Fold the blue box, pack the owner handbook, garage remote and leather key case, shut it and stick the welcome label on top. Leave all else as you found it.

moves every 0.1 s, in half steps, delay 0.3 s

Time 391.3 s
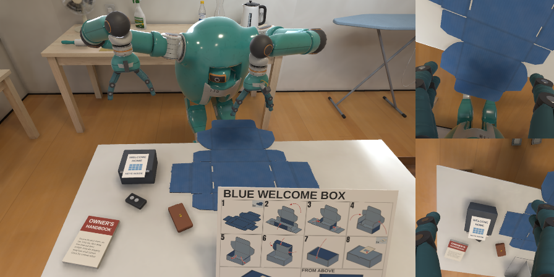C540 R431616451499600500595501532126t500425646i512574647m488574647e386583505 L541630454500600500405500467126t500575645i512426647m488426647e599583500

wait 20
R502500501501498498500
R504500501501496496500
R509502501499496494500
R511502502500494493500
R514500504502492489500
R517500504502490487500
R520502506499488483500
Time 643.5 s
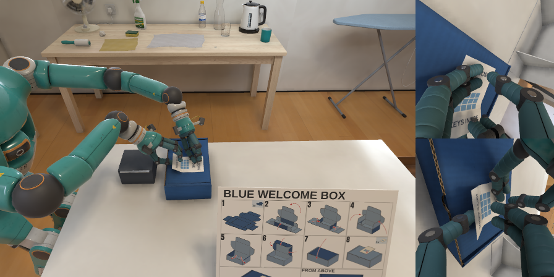C540 R473658410570571505571429505019t500480645i512516647m488517646e413610334 L492657415540571442539429441005t500512645i512490647m488489647e405621488

hold
R500500500 Lm500487503
hold
hold
R497500501
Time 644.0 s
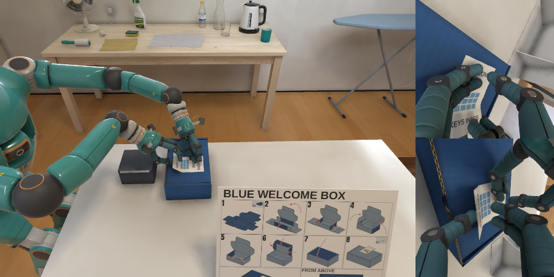C540 R473657410571571505570429505017t500482646i512516647m488517646e413610334 L492657415540571442539429441006t500512645i512489647m488489646e405621488

R490498501
R486498500499500502500
R481496500499500504500e499488497
R474486500500500507500 Lm500488503
R466470497499500509500t500502498
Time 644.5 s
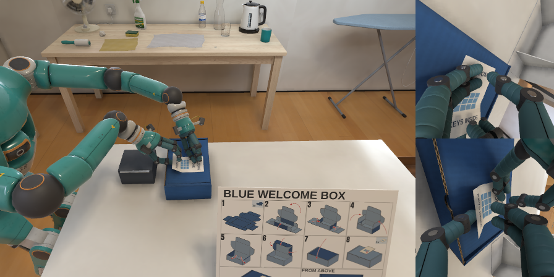C540 R472657410571571505570429505018t500481646i512516647m488517646e413610334 L492657415540571442540429441006t500512645i512489647m488489647e405621488

R466450497498500513500 L503528507i500490502
R469424496499500516500t500504497 Lm500489503
R478416497499500516500 L503528507
R489408498500500512500t500499500e497444505
R497408501499500509500t500499501e496442509
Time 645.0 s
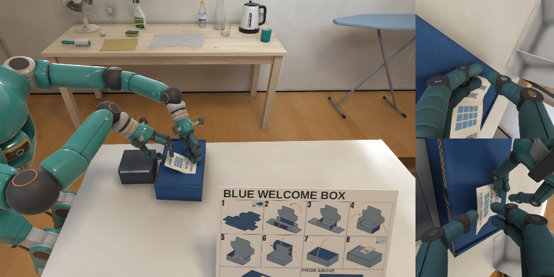C540 R465650409565576505576435506017t500483645i512516647m488517646e413606333 L491657414540571442540429441006t500512645i512489647m488488647e405621488

R498406499497500508500t500499501e495444516 Lm500489503
R498428499498500506500t500499501e496460514
R502466501e497480505 Lm500489503
R504498501 Lm500490503
hold
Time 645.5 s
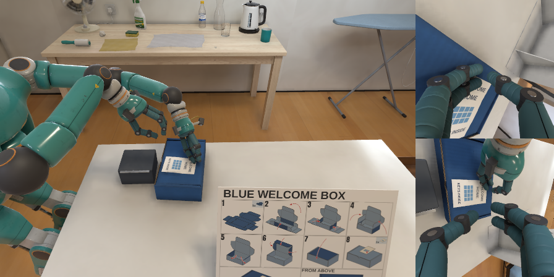C540 R461624409558581504581442506017t500482645i512517647m488517646e412592335 L491657414540571442540429441006t500512645i512489647m488488647e405621488

hold
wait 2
R506506499 Lm500490502
R507506500
Lm500491502
hold
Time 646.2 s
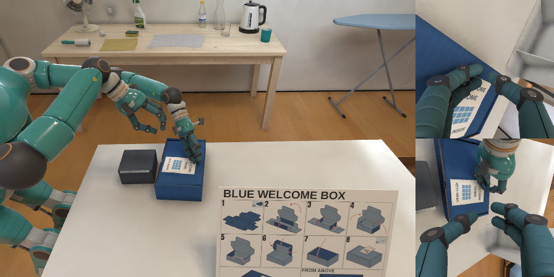C540 R461622409557582504581442506018t500482645i512517647m488517646e411589335 L491657414540571441540429441006t500512645i512489647m488489647e405621488

hold
L495526504
L476522504500502500500i500490503
L458520502501504503500
L449518498501506503500
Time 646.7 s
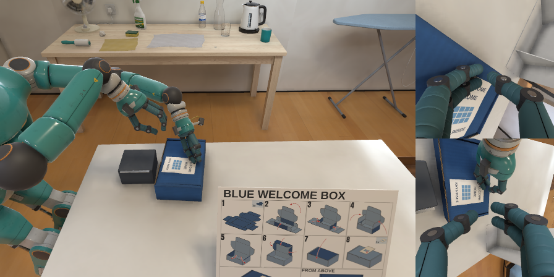C540 R462623409557582504581442506018t500482646i512517647m488517646e411589335 L491657414540571441539429441006t500512645i512489647m488489647e405621488

L447516497501506503500
L450514496501506503500
L450514496499506504500
L449514498
L449514498499504502500i500493501m500494501
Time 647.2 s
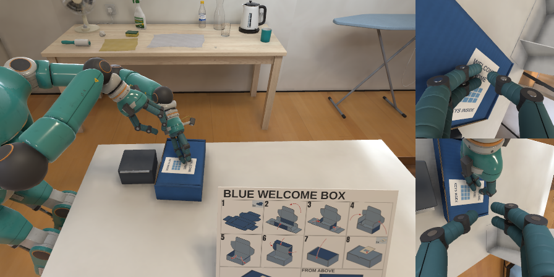C540 R462623409557582504582442506018t500482646i512517647m488517646e411589335 L481657414538571441537430439007t500512645i512488647m488488647e403622496

L450512496501506503500i500494501
L461512505501506503500m500495501
L480512527i500495501m500496501
L507510538m500497501
L536510528i500496501m500498501
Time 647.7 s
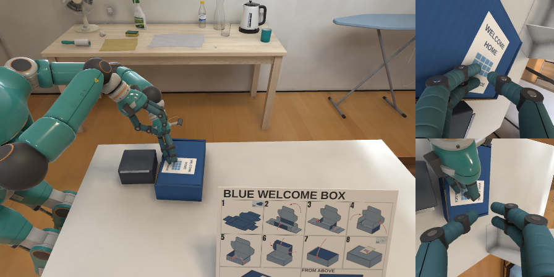C540 R462623409557582504582442506018t500482646i512517647m488517646e411589335 L469657413534572439535430437009t500512645i512487647m488486648e400622504

L558510514i500497501
L567510503m500499500
L568510501i500497501
L568510501m500499500
L559510490
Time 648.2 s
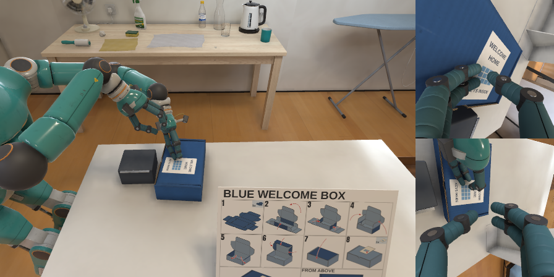C540 R462623409557582504582442506018t500482645i512517647m488517646e411589335 L476657418533572439535430437008t500512645i512488647m488487647e399623504

L535510468m500499500
L516510450i500497501
L498512441m500499500
L478512453m500499501
L454512472m500499501
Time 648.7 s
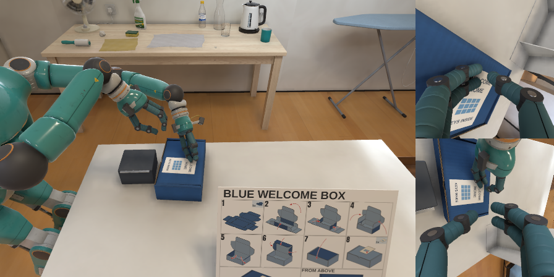C540 R462623409557582504582442506018t500482645i512517647m488517646e411589336 L489657414533572439535431437007t500512645i512488647m488488647e405621489

L438512493
L432510501
L431510503
L432510501i500495502
L444510502i500494502
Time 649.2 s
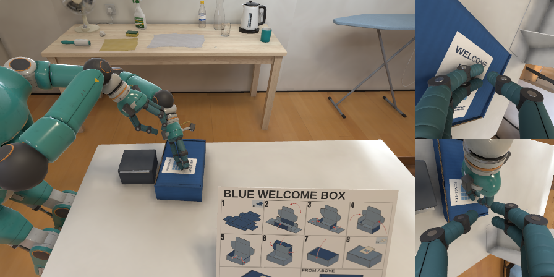C540 R462623409557582504582442506018t500482645i512517647m488517646e411589335 L481657406534572439534430437005t500512645i512490646m488490647e405622490

L470510502
hold
Lm500497501
hold
R491494485499490502500t500493500i500508500m500508500 L496492502t500507500i500486501m500489501
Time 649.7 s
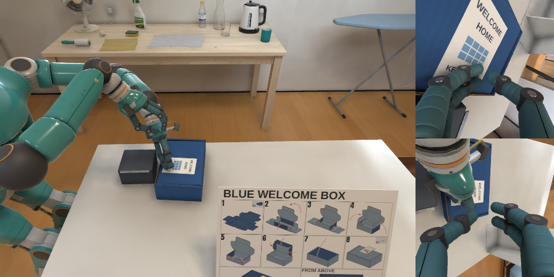C540 R462623409557582504582442506018t500482646i512517647m488517646e411589335 L467658407534572439534430437005t500512645i512490647m488490647e401622501

R475482450497472508500t500484500i500516500m500516500 L494458506501502503500t500516500i500475500m500478500
R464470424497460512500t500481500i500520500m500519500 L488430518502502504500t500522500i500466498m500475499
R457466415497454512500m500514500 L473428542506502506500t500520500i500480498m500481499
R456468417494452513500 L460438565509504508500i500493500m500490500
R457470420494454513500e452492419 L455446576511504509500
R458470418496454514500e450490427 L454448575511504509500i500503501m500499500
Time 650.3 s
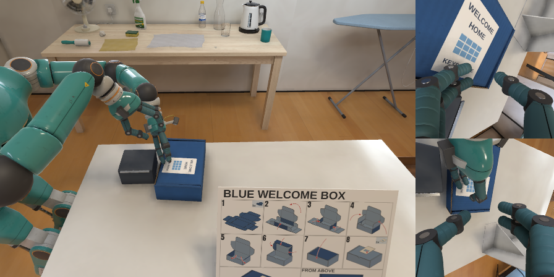C540 R457619400552585512582447521045t500468646i512530647m488530647e408589323 L466650409532573439535431436040t500526646i512468647m488471647e401618502

R459468416496454514500 L452450574511506512500i500502500
R459470416494454513500 L454450575511506512500
R460470419494454513500 L454450578512506510500
R460470419495454516500 L453448577512506510500
R460470419495454516500 L454450575511504512500
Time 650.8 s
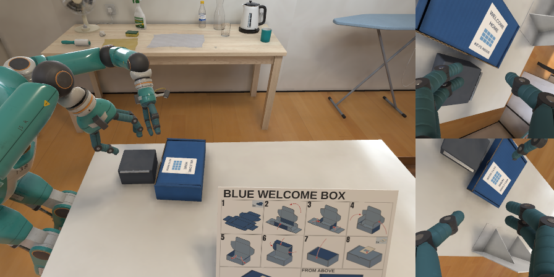C540 R445611378532591528570458557059t500461646i512538647m488537647e394588301 L454635428524580446538441429060t500539646i512462647m488462647e394607516

R460470419494452513500 L454448575511504512500
R460470419494454513500 L454450575512506510500
R467476433495462511500e483490489 L453448577512506510500
R483488467496480507500 L454450575511506512500
L453448577511504512500
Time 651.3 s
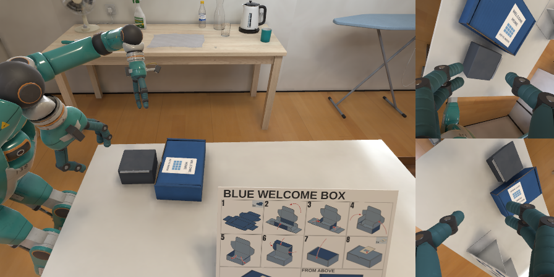C540 R433603356507594532543468584059t500461646i512538647m488538647e385587292 L441621449514588454540452422060t500539646i512462647m488462647e384598526

R502502501499500502500 L454450578512504510500
L454450575512506510500
L454450575512506510500
L464460560509504508500
L480480530
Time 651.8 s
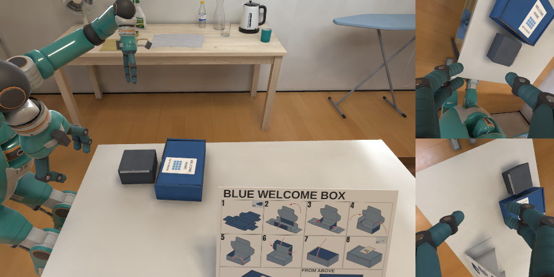C540 R428599347496595531529472591059t500461646i512538647m488538647e382586290 L428607470504593463540465415060t500539646i512462647m488462647e375590532

L496496507
L500500500502500501500
Le498494499
hold
hold
